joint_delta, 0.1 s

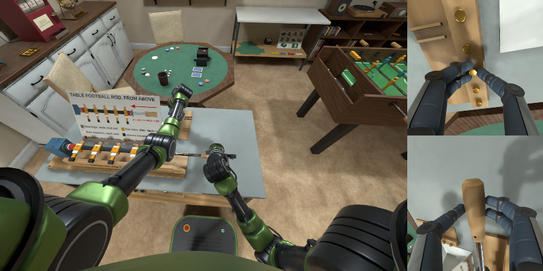R joints -41 -9 130 -38 -72 -143, 446 -32 871, 35 -1 -94, -94 2 -35, 30, tips 0 -24 146, 12 24 146, -12 23 146. L joints -6 46 48 -39 -87 -100, 739 217 819, 0 0 -100, 28 96 0, 6, tips 0 11 146, 12 -12 147, -12 -12 147. Torso joints 548. Base. Camera 106 5 1543, 57 4 -82, 6 -100 0

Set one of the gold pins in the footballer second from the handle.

R500500500500500500505t500497500i500501500m500502500 L500500500500500500494t500497500i500505500m500503500 B500500500
